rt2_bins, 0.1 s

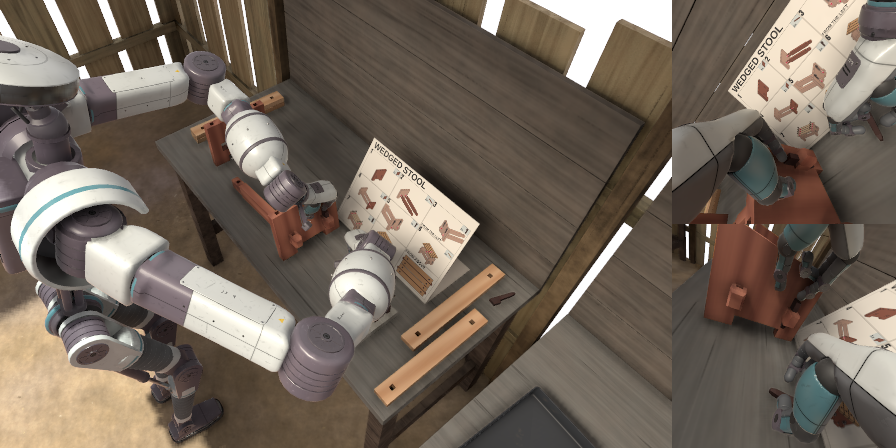R 618 -306 27, 0 0 -100, 45 89 0, 12, tips 24 36 134, 26 81 136, 9 54 93. L 599 -149 140, 5 28 -96, -100 0 -5, 16, tips 21 -33 153, 23 -83 155, 9 -54 93. Base. Camera 53 -946 1323, 37 48 -79, 79 -61 0

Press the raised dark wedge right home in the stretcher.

0 129 128 123 127 127 128 230 128 128 128 128 128 128 128 128 128 128 125 141 128 127 128 220 128 128 128 128 128 128 128 128 128 128 128 128
